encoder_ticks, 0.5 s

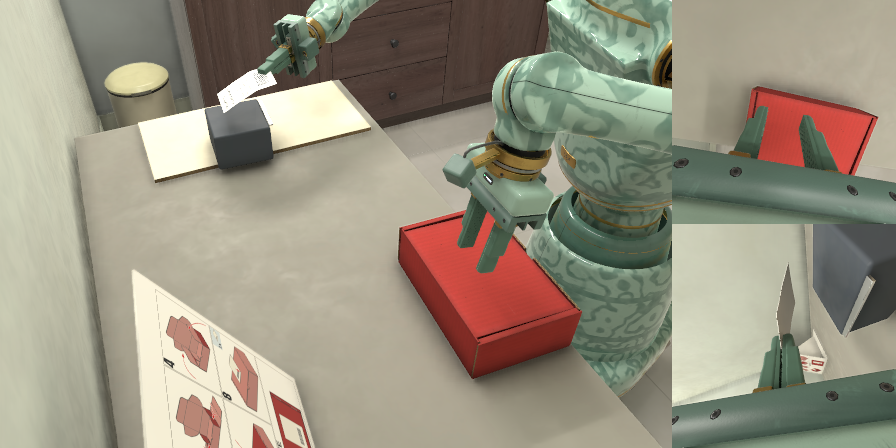R joints 101 47 -94 85 5 6 -7, 748 -160 166, 72 68 -14, -17 -2 -99, 0. L joints 147 67 -118 97 -115 105 2, 554 422 188, 21 3 -98, 14 -99 0, 37. Torso joints 172. Base. Camera 817 917 703, -13 -74 -66, -98 20 -3
3198,2588,976,3014,2107,2118,1970,0,3717,2814,701,3153,739,3248,2066,37,172,0,0,2048

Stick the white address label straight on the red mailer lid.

3099,2487,1071,3279,2169,1687,2057,0,3717,2814,701,3153,739,3247,2066,37,172,0,0,2048
